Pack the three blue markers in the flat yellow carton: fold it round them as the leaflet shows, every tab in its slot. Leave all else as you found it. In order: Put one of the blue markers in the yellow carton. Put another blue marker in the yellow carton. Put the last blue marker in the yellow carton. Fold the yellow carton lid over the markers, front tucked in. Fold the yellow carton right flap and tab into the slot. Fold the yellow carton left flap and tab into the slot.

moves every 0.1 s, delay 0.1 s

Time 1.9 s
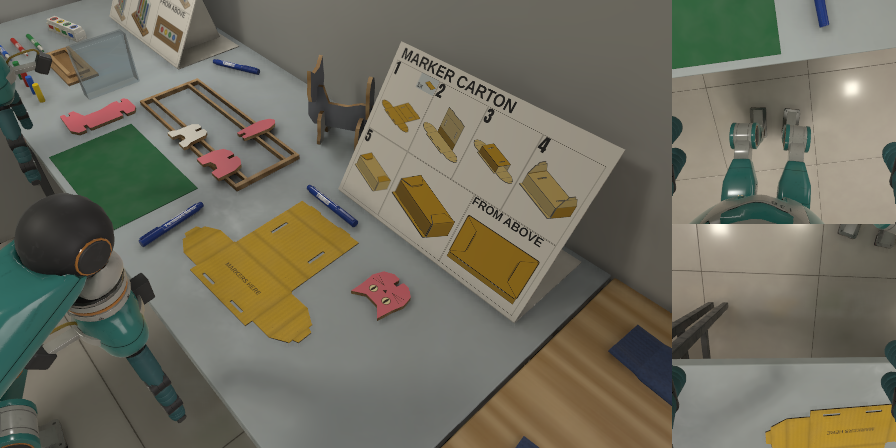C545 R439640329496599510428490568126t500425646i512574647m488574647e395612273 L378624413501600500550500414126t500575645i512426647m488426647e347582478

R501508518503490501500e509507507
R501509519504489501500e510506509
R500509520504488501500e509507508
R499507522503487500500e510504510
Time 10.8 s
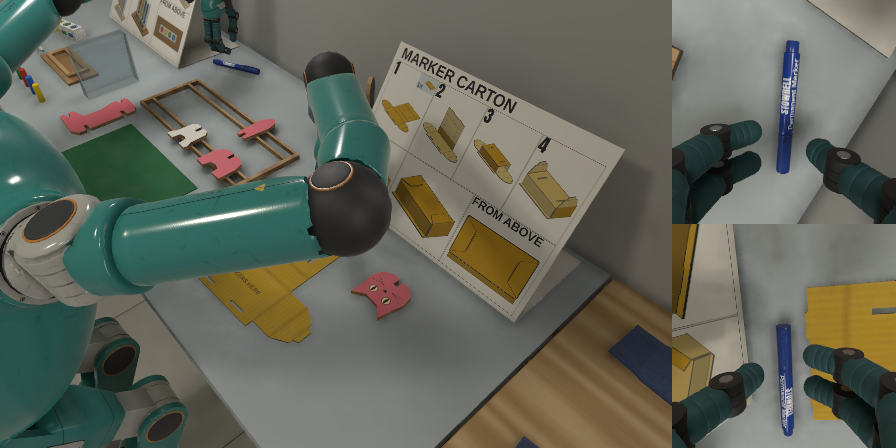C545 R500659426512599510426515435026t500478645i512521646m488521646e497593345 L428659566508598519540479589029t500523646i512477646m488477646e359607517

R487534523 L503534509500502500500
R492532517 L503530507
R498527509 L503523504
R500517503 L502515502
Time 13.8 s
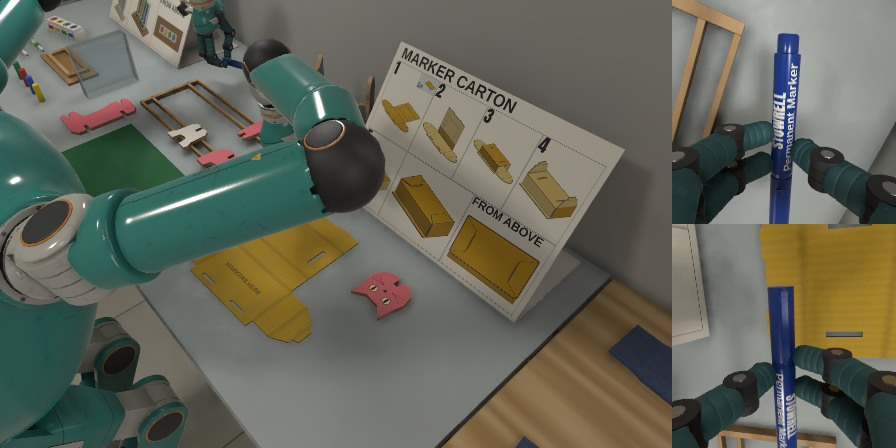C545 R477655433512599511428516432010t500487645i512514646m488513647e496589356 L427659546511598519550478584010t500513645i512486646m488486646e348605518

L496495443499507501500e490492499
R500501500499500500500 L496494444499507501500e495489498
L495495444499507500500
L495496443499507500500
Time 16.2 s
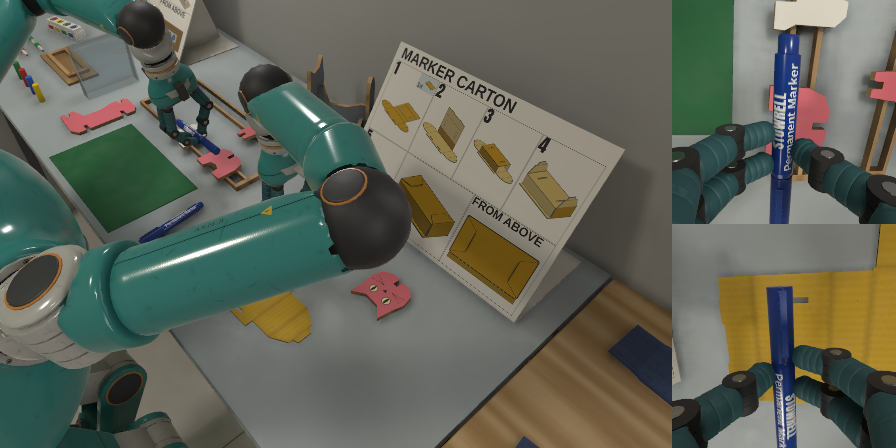C545 R480654409511599511429516431010t500486645i512513646m488513647e501588334 L427654463515598514571479567010t500513645i512486646m488486646e355598494

B480465498
B481465498
B482467499
B483469499
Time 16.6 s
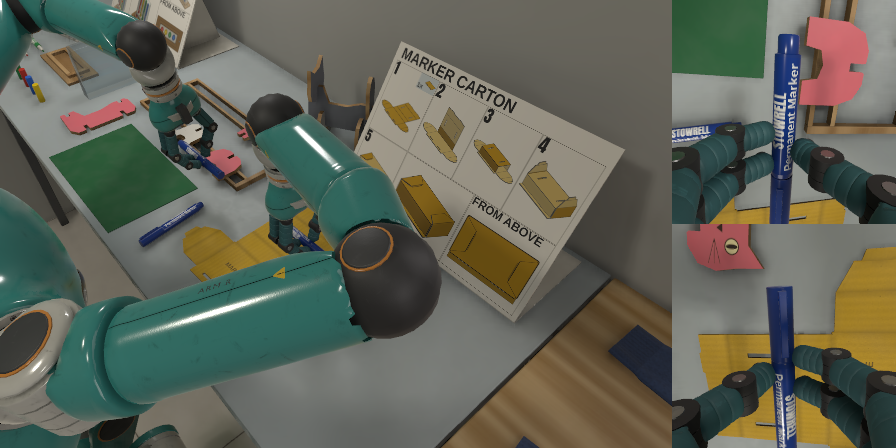C545 R485654391511599511429516432010t500486645i512513646m488513647e506588316 L432654445515598514572479567010t500513645i512486646m488486646e360598477

B484472499
B487476499
B489481499
B492486499
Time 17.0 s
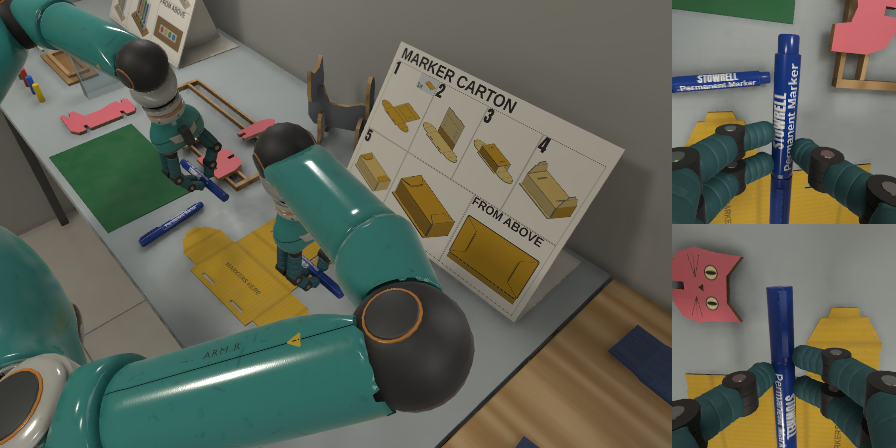C545 R488654377511599511428516432010t500486645i512513646m488513647e509588301 L436654431515598514572479566010t500513645i512486646m488486646e364598463

B495490500
hold
hold
hold
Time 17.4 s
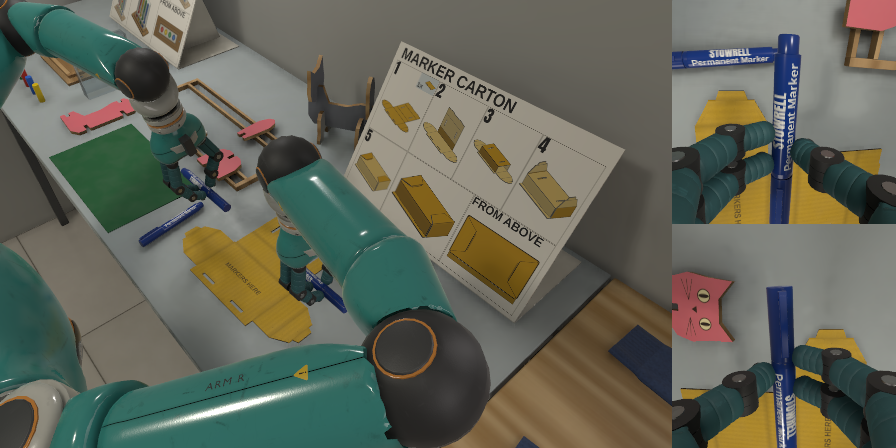C545 R490655372511599511428516432010t500486645i512513646m488513647e510588296 L437654426515598514572479566010t500513645i512486646m488486646e366598458

hold
hold
L510504489
L520510479
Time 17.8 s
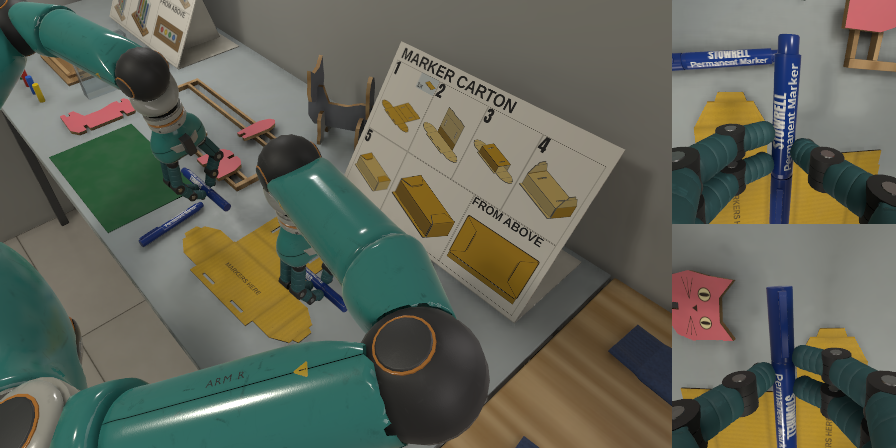C545 R490655372511599511428516432010t500486645i512513646m488513647e510588297 L437654426515598514572479566010t500513645i512486646m488486646e366598458

L529514470
L534516464
L536517461e554507481
L535518462e551506477
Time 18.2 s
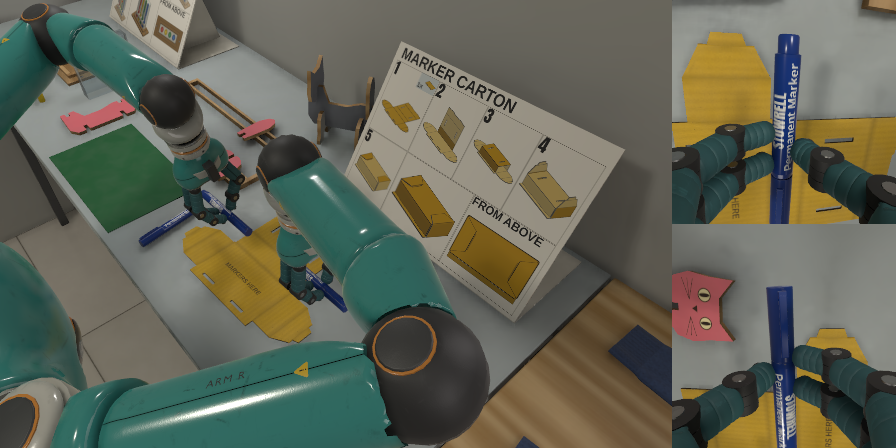C545 R490655372512599511428516432010t500486645i512513646m488513647e510588297 L449660414515598514572479566010t500513645i512486646m488486646e384601454

L528521470
L518523481
L509522491
L502518497500500500500
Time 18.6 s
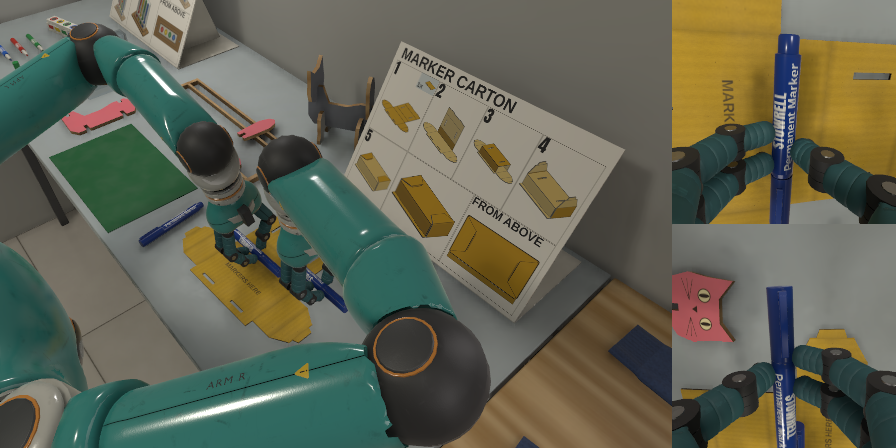C545 R490655372511599511428516432010t500486645i512513646m488513647e510588297 L461669401515598514572479567009t500513645i512486646m488486646e401605446

L500511500
hold
hold
hold
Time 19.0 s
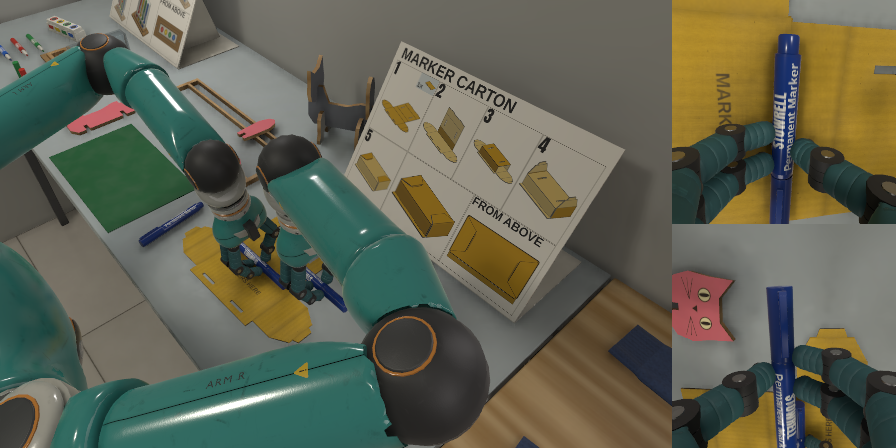C545 R490655372511599511428516432010t500486645i512513646m488513647e510588297 L462674400515598514572479567009t500513645i512486646m488486646e403608446

Lt500495498i500505498m500505498
Lt500500499i500500501m500501500
Lt500502500i500498500m500498500
Lt500502500i500497500m500497500
Lt500502500i500497500m500497500
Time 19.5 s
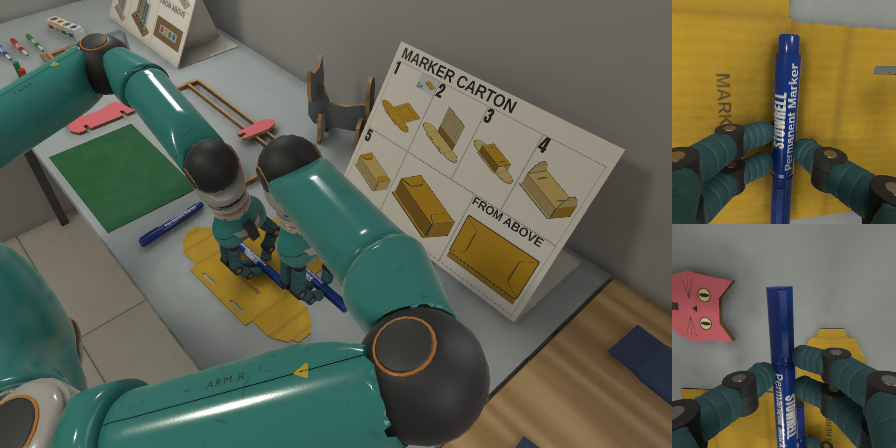C545 R490655372511599511428516432010t500486645i512513646m488513647e510588296 L462674400515598514572479567013t500515645i512485646m488485646e403608446

Lt500502500
Rt500511496m500488495 Li500499500
Lt500502500m500499500
L499493500t500502500i500499500
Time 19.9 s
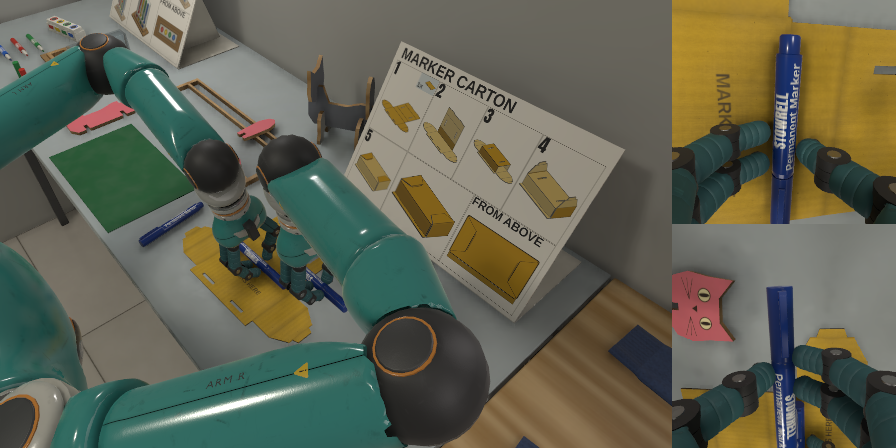C545 R490655372511599511428516432010t500486645i512513646m488513646e510588296 L462674400515598514572479567017t500517645i512483646m488483646e403608446

L499480500m500499500
R493502504 L495472505500506500500
R482507511 L486473515500517502500t500501500
R470511519 L477480524500527503500
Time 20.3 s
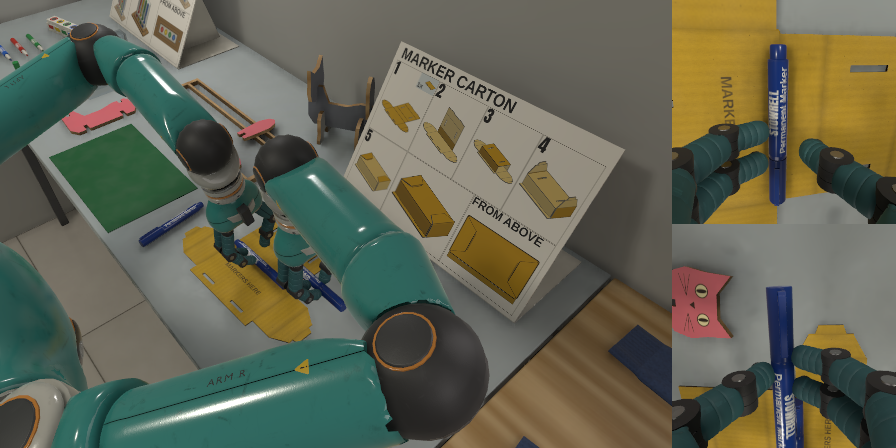C545 R488655373511599511428516432010t500486645i512513646m488512646e510588298 L460665401516598513576480561020t500519645i512482646m488482646e401605447

R461515525 L472489529500532503500
R456517528e488500551 L469494531500535504500e452498519
R454517529e483501553 L469495531500537504500e452498517
R460518524e483505546 L469496531500536504500e454500513
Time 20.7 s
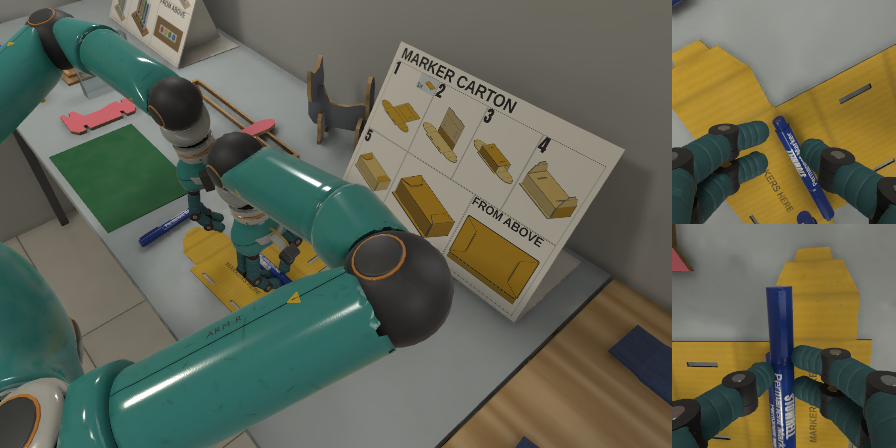C545 R470662385511599511428516432010t500486645i512513646m488512646e507589316 L448660414515599506597484517020t500519645i512482646m488482646e382602455

R470523518 L469496531500536504500e455501509
R483524510 L470495530500537504500e459499505
R493521504 L470495531500537504500
R499514501 L473496528500533503500
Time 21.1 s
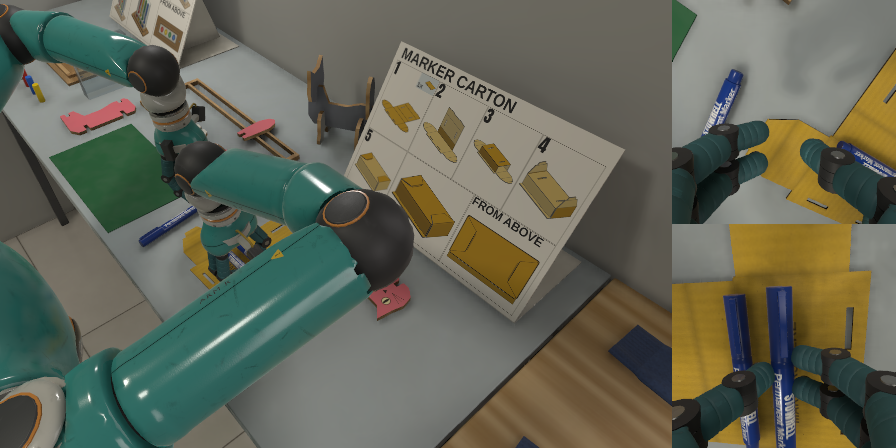C545 R459672392511599511429516432010t500486645i512513646m488512646e501592333 L434658428510599498593490463020t500519645i512482646m488482646e363602459

R501506500 L479497522500526503500
L486498514500517502500
L494499506500508501500
L499500501
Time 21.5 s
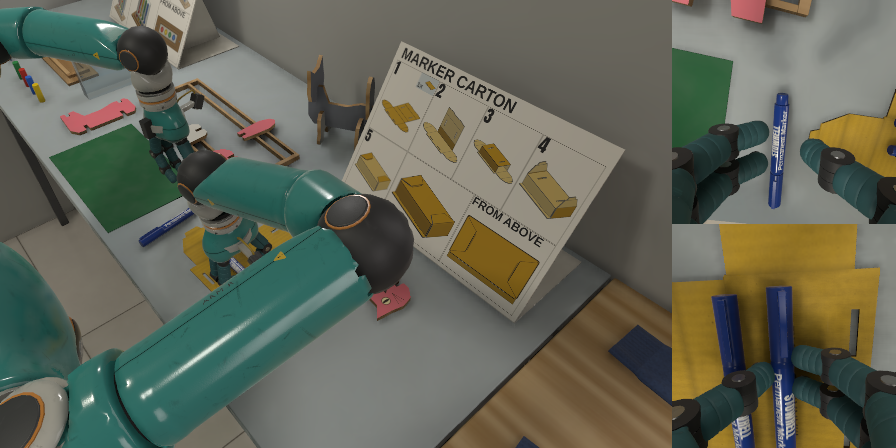C545 R459674392511599511428516432010t500486645i512513646m488512646e502594334 L426657436506600495576493435020t500519645i512482646m488482646e351603460

hold
hold
Rt500506498i500495498m500494498 Lt500504500i500495500m500496500
Rt500501500i500499500m500499500
Rt500498500i500502500m500502500 Lm500496500
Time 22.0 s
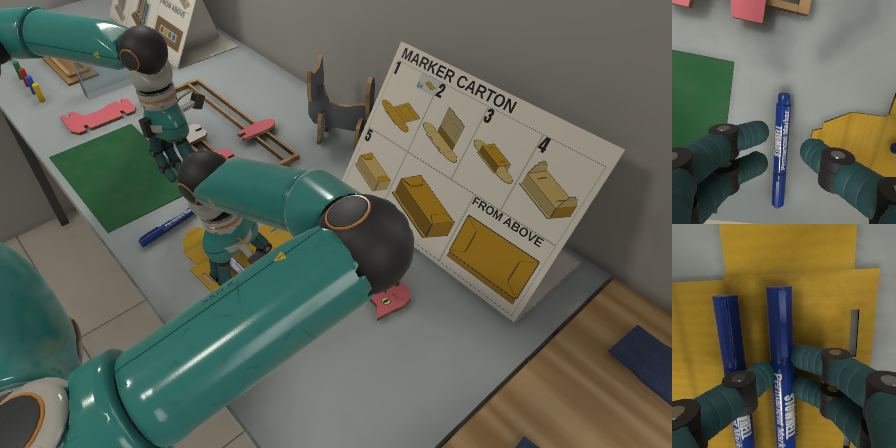C545 R459674392511599511428516432010t500485646i512513646m488512646e502594333 L426657436505600495575493435021t500520645i512481646m488481646e351603460

Rt500497500i500503500m500503500
Ri500503500m500503500
hold
Rm500502500
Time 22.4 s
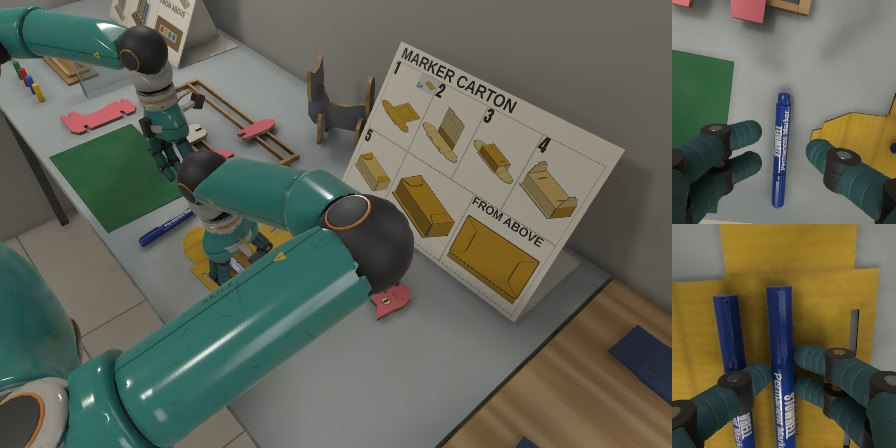C545 R459674392511599511428516432016t500482646i512515646m488515647e502594333 L426657436505600495575493435029t500523645i512477646m488478646e351603460

Rt500499500i500501500
R500494500 L496506495
R500483500m500501500 L488516485
R504475504499500501500 L483525479
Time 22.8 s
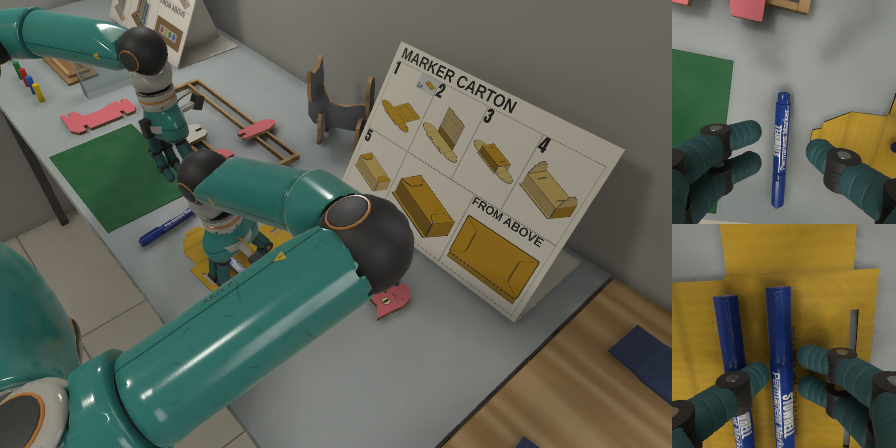C545 R459673392511599511428516432018t500481646i512517646m488517647e502594333 L425658435505600495575493434029t500523645i512477646m488478646e351603460

R513473512497500503500 L483532479500501500500
R524478521495500505500 L488532484
R534487530494500507500 L495527492
R538494535493500508500 L500519498e502504501
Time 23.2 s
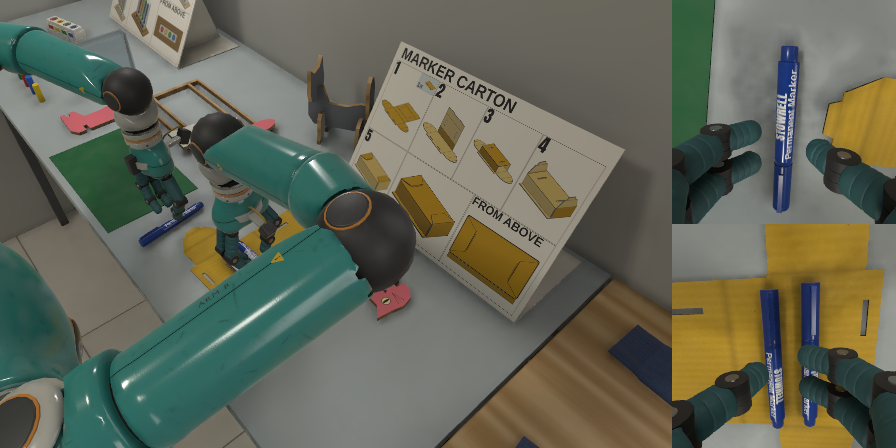C545 R465663397507600507428510431019t500481646i512517646m488517647e502591331 L418671427505600496575493434029t500523645i512477646m488478646e348607460

R539496535492500507500
R534495532493500506500i500501500 L500501500
R527497526496500505500 Li500500501
R519498517498500503500 Lm500499501
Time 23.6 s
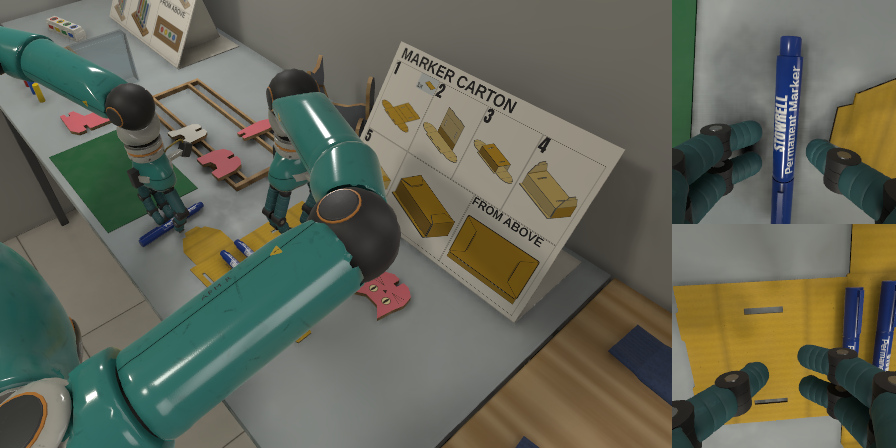C545 R481660411495600495428493431019t500481646i512517646m488517647e498597340 L418675426505600496575493434028t500523645i512478646m488478646e349608460

R509499507499500501500 L500501500
Li500499501
hold
hold
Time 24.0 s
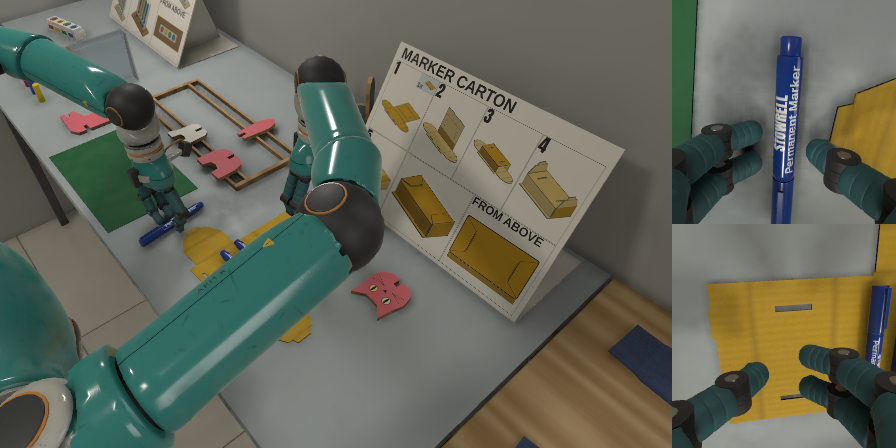C545 R486660415492599493428489431020t500481646i512518646m488517647e496600344 L418675426505600496575493434028t500523645i512478646m488478646e349608460

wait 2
R500500501
hold
Lm500498501
hold
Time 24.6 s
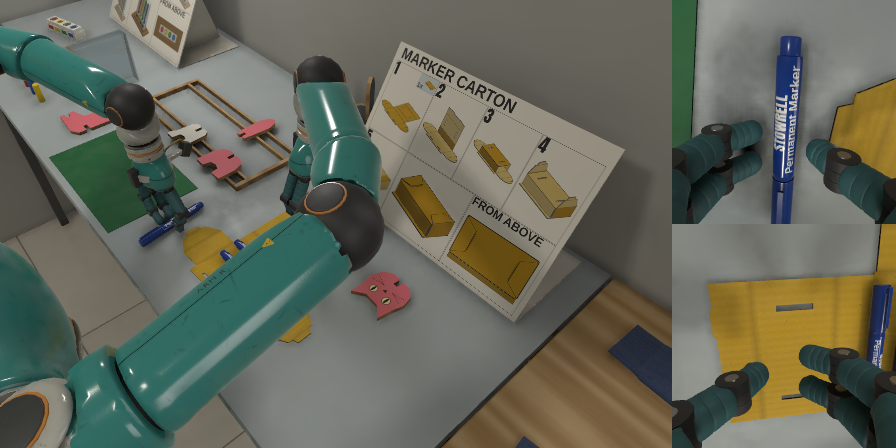C545 R486660415493599493428490431020t500481646i512518647m488517647e496599344 L418675426505600496575493434028t500523645i512478647m488478647e349608460

hold
Lt500496500i500505500m500505500
hold
Lt500496500i500505500m500505500
Lt500496500i500505500m500505500
Lt500496500i500505500m500505500
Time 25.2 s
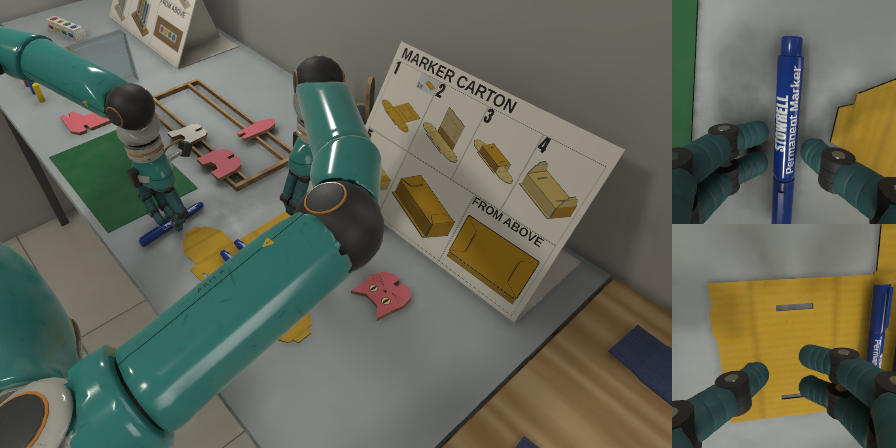C545 R486660415493599493428490431020t500481646i512518646m488517647e496599344 L418675426505600496575493434020t500519645i512482646m488482646e349608460

Lt500496500m500505500
Lt500496500i500505500m500505500
Lt500501500i500501500m500500501
Lt500496499i500503499m500503499
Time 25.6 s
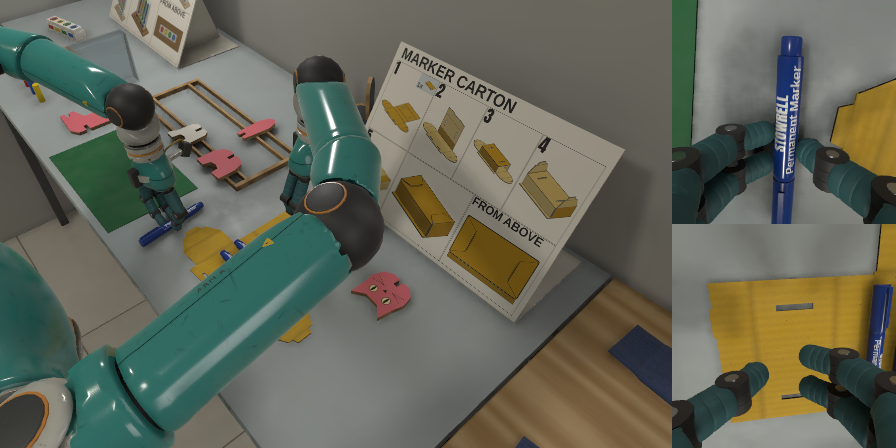C545 R486660415493599493428490431020t500481646i512518646m488517647e496599344 L418675426505600496575493434013t500516646i512486647m488486647e348608460

Lt500491496i500506497m500506497
Lt500487494i500508496m500509496
Lt500488495i500508497
L500494500t500488495i500509497m500509497
L500481500t500489496
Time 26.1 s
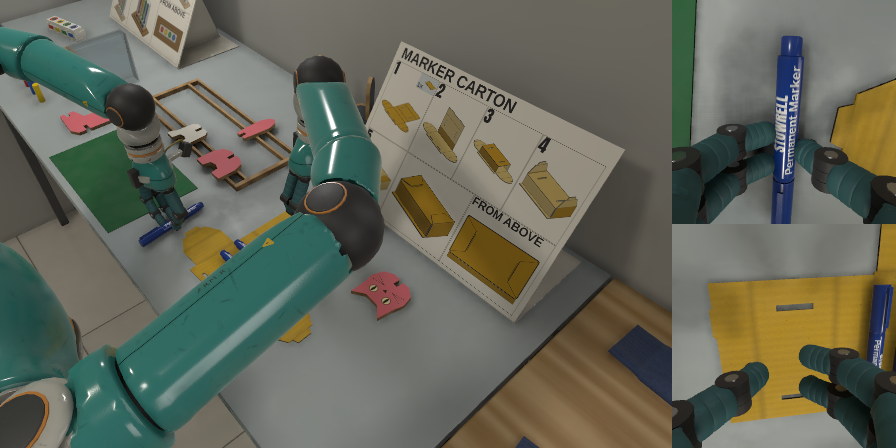C545 R486660415493599493428490431020t500481646i512518647m488517647e496599344 L418676426505600495575493434010t500515644i512487646m488487646e348608460

L503470497500496500500
L507466491500487500500
L512472484500478500500
L517483478500469501500
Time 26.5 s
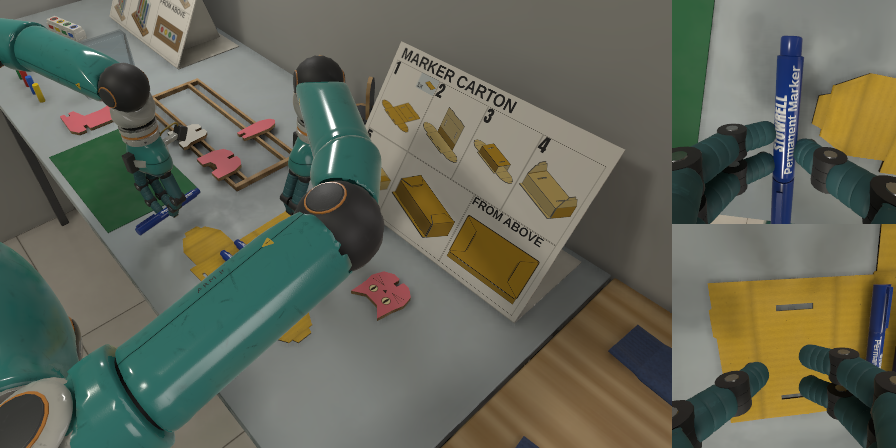C545 R486660415493599493428490431020t500481646i512518647m488517647e496599344 L420664424506600496580493441010t500515645i512487646m488487646e350604460

L520491475500464501500e536493499
L521494474500462500500e538491496
L521494473500462500500
R500500500 L521494474500462500500
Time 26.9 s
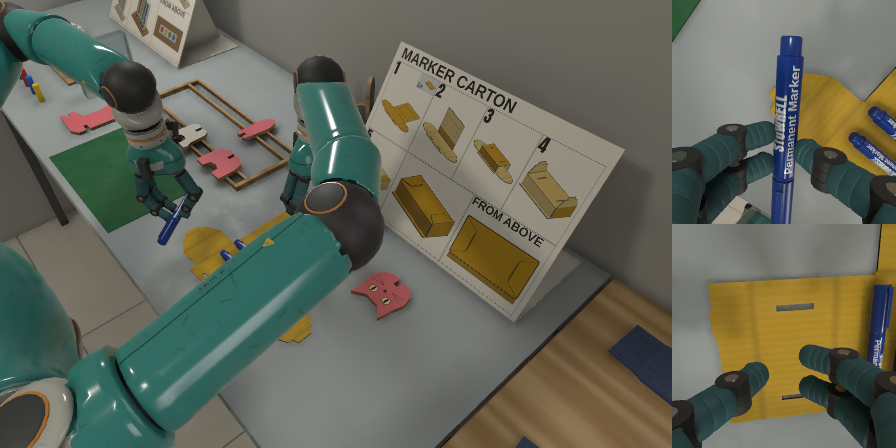C545 R486660415493599493428490431020t500481646i512518647m488517647e496600344 L428659414507600500599493488010t500515645i512487646m488487646e364601459

L521494474500462500500
L521493474500462500500
L519494476500465500500e534487485
L515495480500472500500
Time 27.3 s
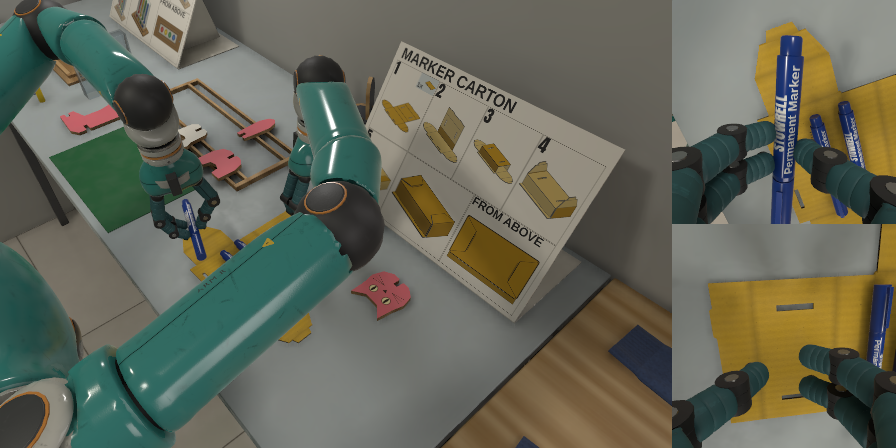C545 R486660415493599493428490431020t500481646i512518646m488517647e496600344 L437656402506600504590493543010t500514645i512487646m488487646e382597454

L510497487499481500500
L504499494499491500500
L501500499
hold
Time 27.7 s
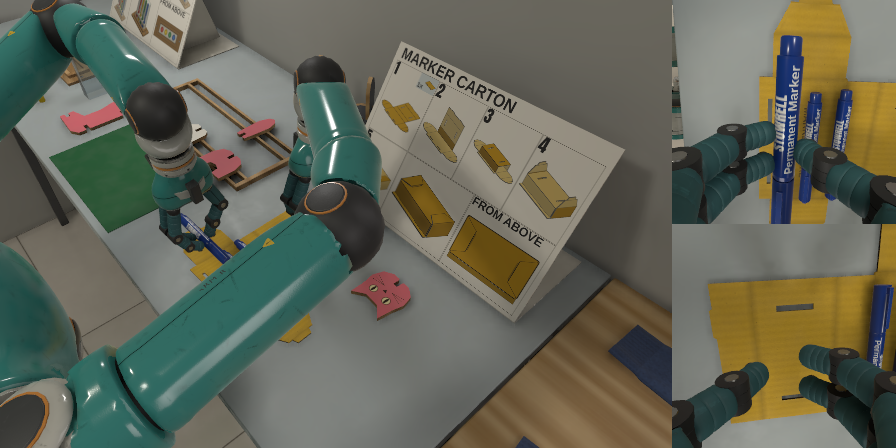C545 R486660415493599493428490431020t500481646i512518647m488517647e496600344 L442655396505600505573493568010t500514645i512487646m488487646e390594450

hold
hold
L508513492
L516526484
L518534482501500500500
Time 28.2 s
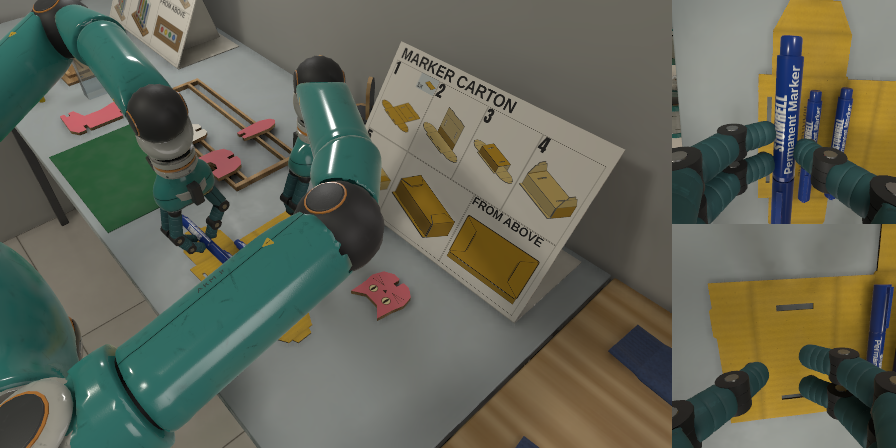C545 R486660415493599493428490431020t500481646i512518647m488517647e496599344 L443657395505600505573493568010t500514645i512487646m488487646e392595449

L515536485
L508531492
L502523498
L500512500
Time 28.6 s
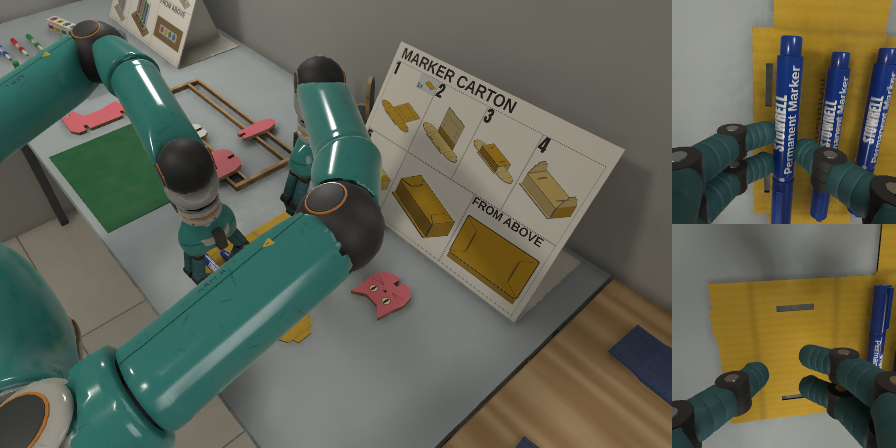C545 R486660415493599493428490431020t500481646i512518647m488517647e496599344 L449671389505600506573493568010t500514645i512487646m488487646e403604445

hold
hold
Lt500492497i500507497m500508497
Lt500497499i500502499m500503499
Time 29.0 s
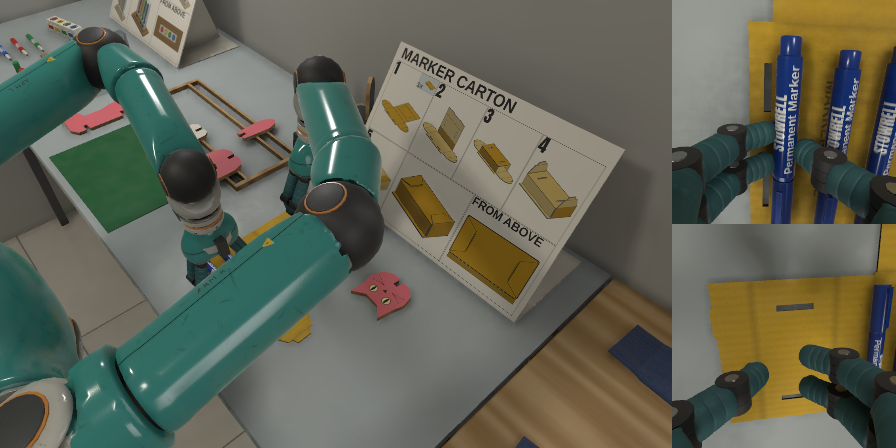C545 R486660415493599493428490431020t500481646i512518647m488517647e496599344 L449674389505600505573493568010t500514645i512487646m488487646e403606445

Lt500501500i500499500m500499500
Lt500502500i500498500m500498500
Lt500503500i500497500m500496500
Lm500497500
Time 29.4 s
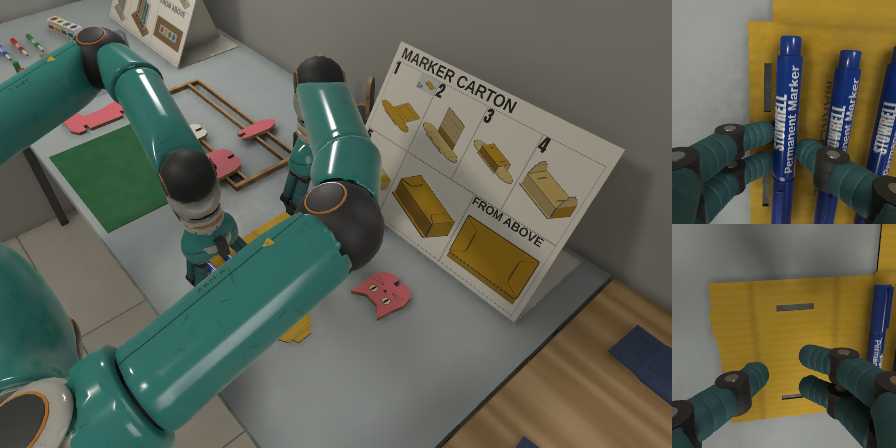C545 R486660415493599493428490431020t500481646i512518647m488517647e496599344 L449674389505600505573493568014t500517645i512485646m488485647e403605445

Li500497500m500497500
Lt500501500m500498500
L500498500t500501500i500498500
L500487500m500499500
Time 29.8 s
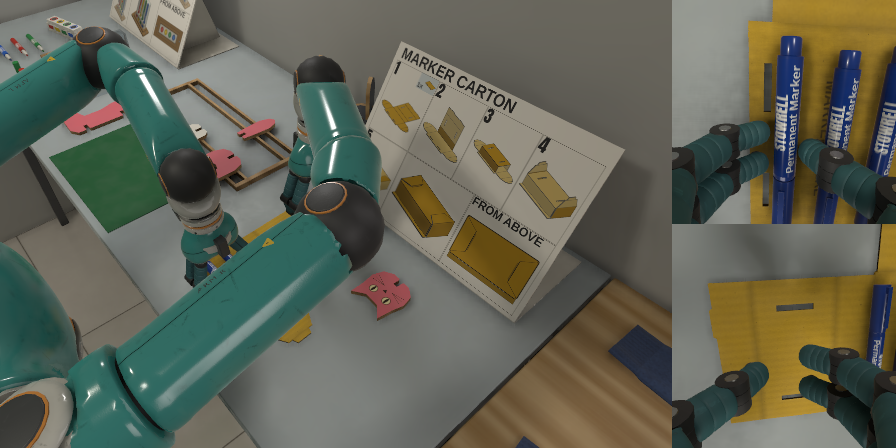C545 R486660415493599493428490431020t500481646i512518647m488517647e496599344 L449674389505600505573493568019t500519645i512482646m488482647e403605445

L498475503499500500500
L491474516497500500500t500501500e476485512
L483479532495500499500
L476488545493500499500
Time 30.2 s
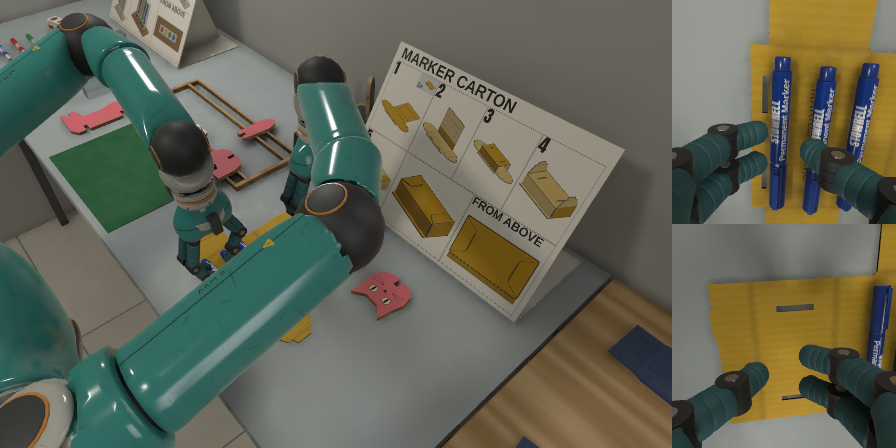C545 R486660415492599493428490431020t500481646i512518647m488517647e496600344 L447665394506600502573494568021t500519645i512482646m488482647e398601448

L473496549492500499500
L476500543493500499500
L483500532495500499500
L491500517
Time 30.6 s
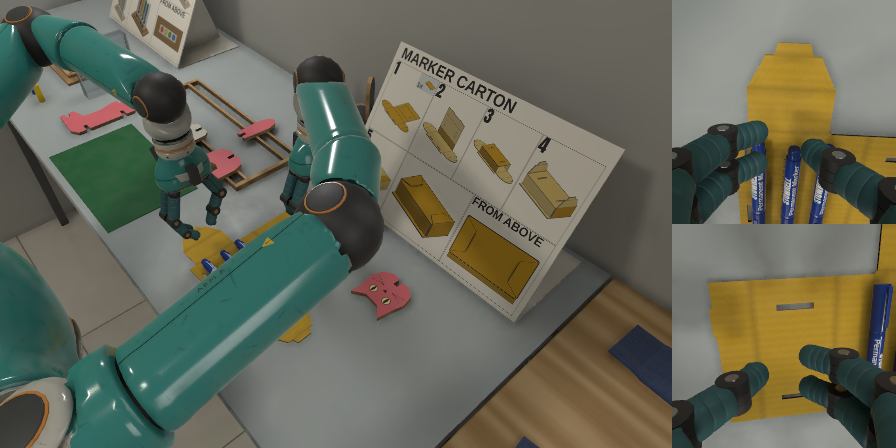C545 R486660415493599493428490431020t500481646i512518647m488517647e496600344 L436663413508599492573500568021t500520645i512482646m488482647e372603458

hold
hold
hold
Rm500501500
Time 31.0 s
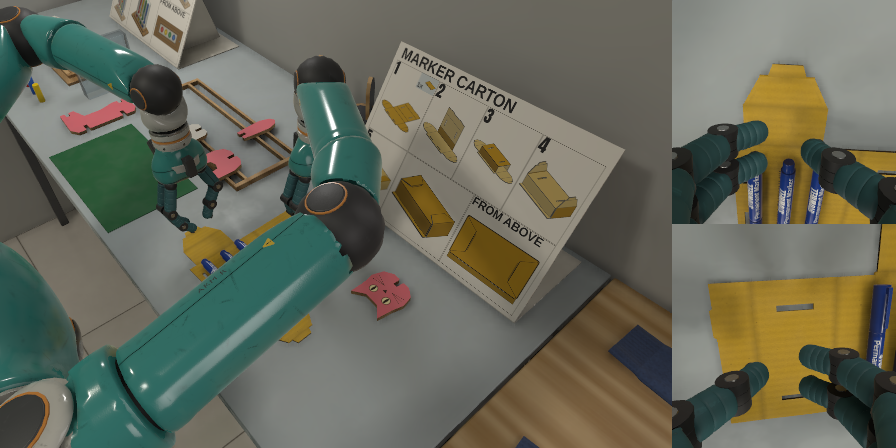C545 R486660415493599493428490431020t500481646i512518647m488517647e496600344 L435663415508599491573501568021t500520645i512482646m488482647e366603459

Rt500492503i500508503m500508503
Rt500474505i500526505m500526505
Rt500457503i500544503m500540503
Rt500452497i500547497m500548497
Rt500467495i500534495
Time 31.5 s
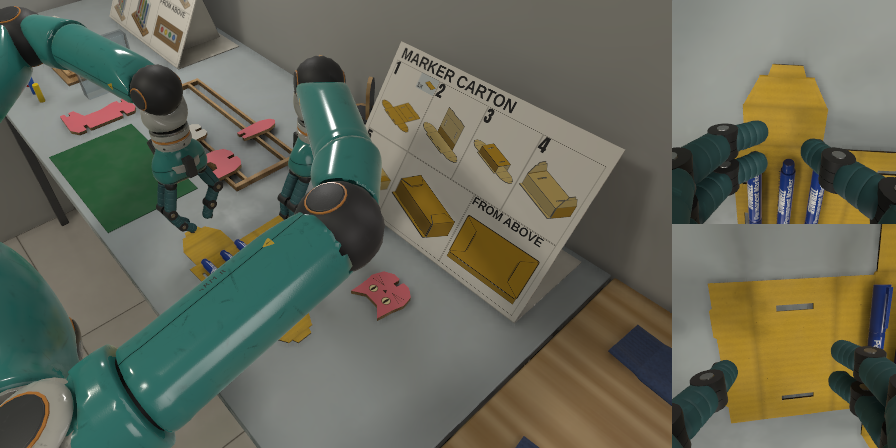C545 R486660415493599493428490431080t500451651i512548652m488546652e496600344 L435663415508599491573501568021t500520645i512482646m488482647e367603459

Rt500482495m500520495
hold
Rm500503499
R500501501t500503500i500497500m500496500 L500501500t500505500i500495500m500495500
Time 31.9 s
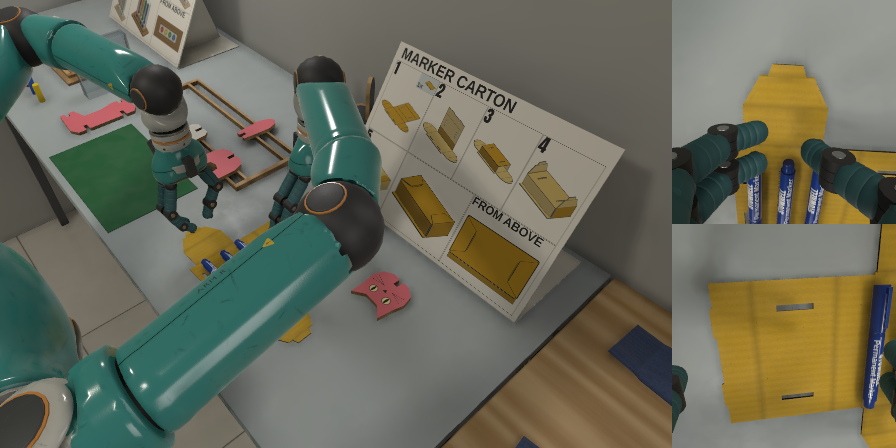C545 R486660415493599493428490431126t500426646i512573647m488573647e496600344 L435663415508599491573501568021t500520645i512482646m488482647e367603459

R497505509t500512500i500489500m500488500 L502505498t500509500i500491500m500491500
R493511518m500488500 L504510496
R489516528500499500500t500510499i500490499m500489499 L505515494499500501500m500494500e510503499
R487520534t500507499i500490499m500489499 L506518493
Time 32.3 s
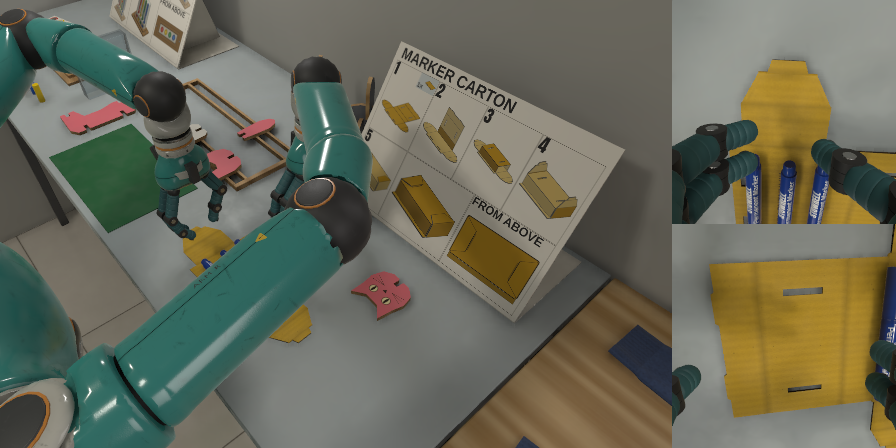C545 R484663420492599493428489431109t500436646i512563647m488562647e493601348 L436666414507599490573501568037t500528645i512474646m488474647e368604459

R487520534t500506500i500490500m500489500 L505516495
R488520532t500505500i500489500m500488500 L502515497
R491519524501499500500t500506500i500488500m500487496 L501513499
R494520514t500507500i500489497m500488493 L500512499
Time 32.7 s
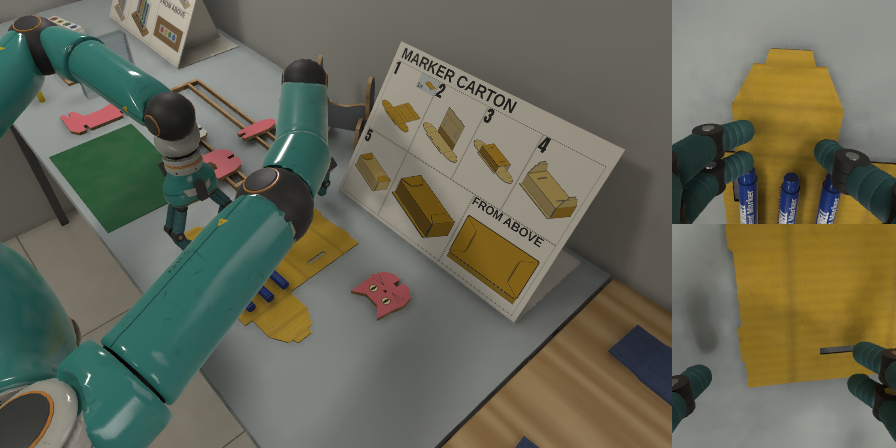C545 R478672434492599492429489431090t500443646i512551647m488549646e477610363 L438673412506599490573502568039t500529645i512473646m488472647e372607459

R498518506t500508499i500488491m500487486 L500510499
R498518502500500500500t500509499i500487485m500489487 L500510500
R498519500t500509496i500489487m500496493 L501511500t500500501i500499501
Rt500511493i500497493m500497496 Lm500501500
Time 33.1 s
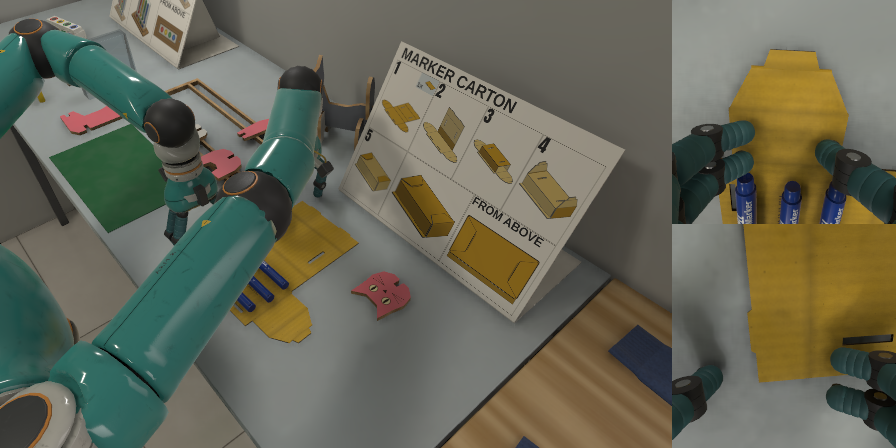C545 R478675437495600495428493431064t500452644i512534636m488532632e471614367 L438675412507599491573501568040t500529645i512473645m488472647e372608459

Rt500513489i500498497m500499499 Lt500497500i500502501m500504499
R495513497t500515492i500501500m500500499 L500511500t500494499i500505500m500506499
Rt500511500i500497498m500497499 Lt500493499i500507500m500506499
Rt500506504i500494498m500494498 Lt500494499i500506500m500503499
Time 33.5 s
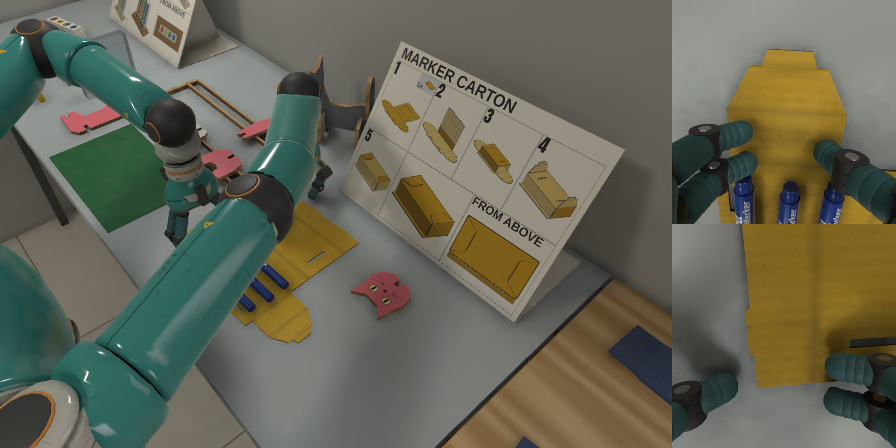C545 R478678437494600495429492430049t500466632i512532631m488531631e471616367 L438675412507599491573501568037t500528645i512472645m488476646e373608459

Rt500505503i500492497m500492498 Lt500496500i500505501
Rt500505499 Lt500498500i500504501m500498500
R499505495t500504497m500498500 Lt500499501i500503501m500497501
R499503493t500496496i500506502m500506502 Lt500500501m500496501
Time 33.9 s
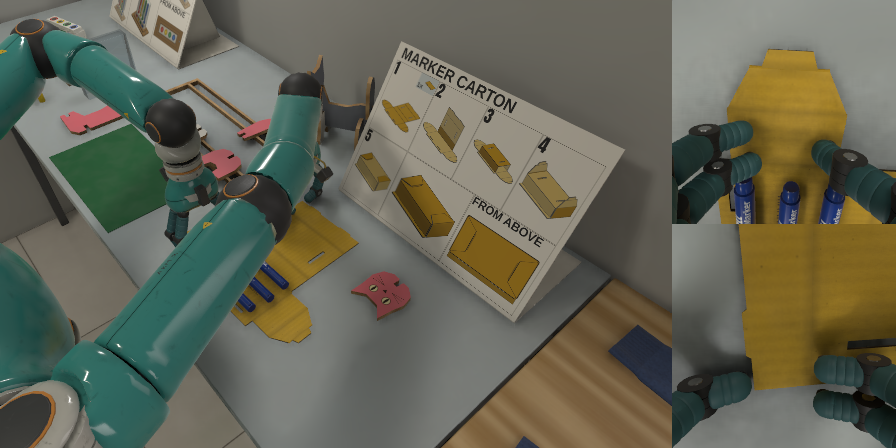C545 R477679437493600494429491430035t500473633i512524629m488524629e470616367 L438675412507599491573501568035t500527644i512472645m488477645e373608459

R499501493499501501500t500494496i500506502 Li500502501
R497500494t500495496 Lt500501501
R498498497
R499495499t500501498m500501500 Lt500500501
